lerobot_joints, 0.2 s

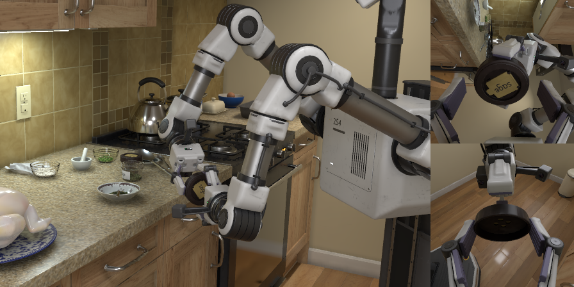R joints 136 -7 111 86 -70 26, 517 -16 152, 0 91 -42, 100 0 0, 73. L joints 123 -6 108 96 -92 105, 517 -2 152, 0 -100 0, 0 0 100, 96. Torso joints 670. Camera 966 1229 554, -35 -91 -22, -93 35 4
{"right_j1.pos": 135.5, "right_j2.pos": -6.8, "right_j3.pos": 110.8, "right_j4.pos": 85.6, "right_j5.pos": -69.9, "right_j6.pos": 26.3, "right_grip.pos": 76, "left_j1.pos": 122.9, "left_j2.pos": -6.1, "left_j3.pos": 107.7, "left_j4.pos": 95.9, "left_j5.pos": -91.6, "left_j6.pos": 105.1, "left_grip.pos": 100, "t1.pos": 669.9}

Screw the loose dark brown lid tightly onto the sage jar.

{"right_j1.pos": 135.5, "right_j2.pos": -6.8, "right_j3.pos": 110.8, "right_j4.pos": 85.6, "right_j5.pos": -69.9, "right_j6.pos": 26.3, "right_grip.pos": 63, "left_j1.pos": 122.9, "left_j2.pos": -6.5, "left_j3.pos": 107.9, "left_j4.pos": 96.4, "left_j5.pos": -91.7, "left_j6.pos": 105.0, "left_grip.pos": 100, "t1.pos": 670.0}
